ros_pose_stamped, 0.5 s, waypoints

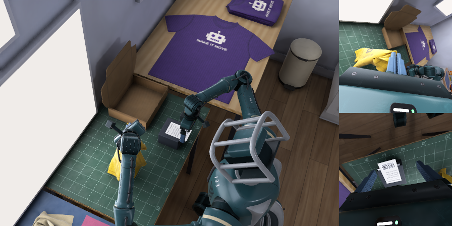R 352 -223 168, 0 0 -100, 0 100 0, 110. L 508 37 419, 42 -67 -61, -48 -73 49, 2. Base. Camera 67 729 1579, 23 -56 -79, -89 -45 6
right_pose: {position: {x: 0.3516, y: -0.2235, z: 0.1675}, orientation: {x: 0.000, y: 1.000, z: 0.000, w: 0.000}}
right_gripper: {position: 0.1100}
left_pose: {position: {x: 0.5085, y: 0.0371, z: 0.4188}, orientation: {x: 0.882, y: -0.159, z: 0.298, w: 0.329}}
left_gripper: {position: 0.0023}
base: {forward: 0.0000, left: 0.0000, turn_left: 0.000}

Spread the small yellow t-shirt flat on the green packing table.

right_pose: {position: {x: 0.3515, y: -0.2234, z: 0.1675}, orientation: {x: 0.000, y: 1.000, z: 0.000, w: 0.000}}
left_pose: {position: {x: 0.5111, y: 0.0495, z: 0.4747}, orientation: {x: 0.857, y: -0.157, z: 0.332, w: 0.361}}
left_gripper: {position: 0.0004}
base: {forward: 0.0000, left: -0.0001, turn_left: 0.000}
